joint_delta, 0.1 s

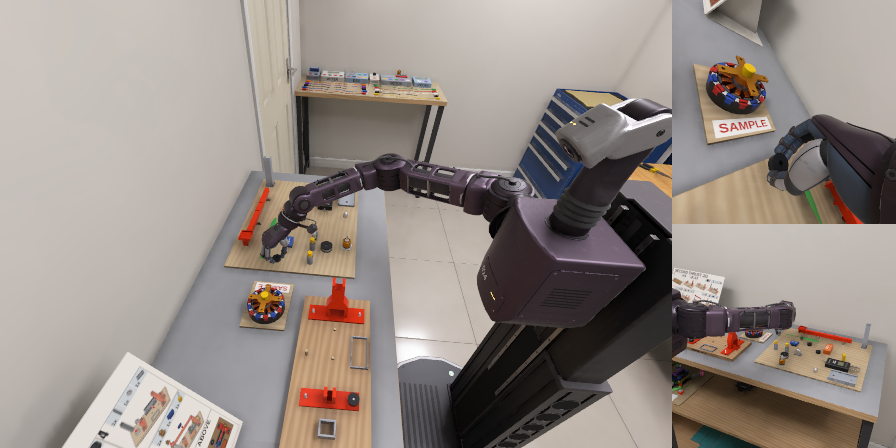R joints 79 39 -95 63 98 -40 -17, 639 -191 905, 0 0 -100, 81 58 0, 20, tips 13 22 104, 20 54 105, 6 54 105, -8 34 48, -18 35 43. Torso joints 685. Base. Camera 441 433 1614, 3 -75 -66, -100 -7 4

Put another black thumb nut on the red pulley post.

R533500489592472474545485t500512497i500495499m500494498r499501499l500500500
